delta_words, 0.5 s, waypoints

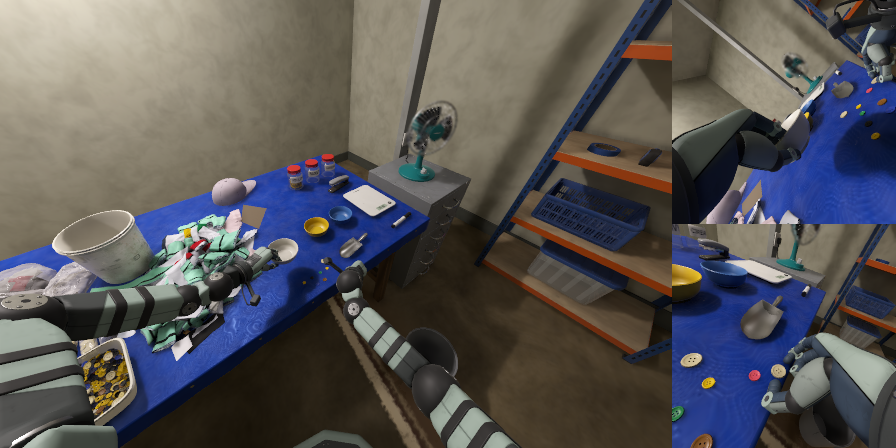R 44 664 491, -35 84 41, 77 0 64, 18, tips 14 18 90, 14 60 91, 5 36 62, -8 34 55. L -192 576 465, 29 82 50, -42 58 -70, 0, tips 14 -31 105, 21 -43 106, 4 -42 104, -11 -44 102. Camera 1423, 0 66 75, 100 0 0

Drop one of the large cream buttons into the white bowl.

R down 3 tipaway 0 close 7t500505501i500496500m500500501r500500501 L right 0 tipaway 0t501477489i495514493m499501500r501505497
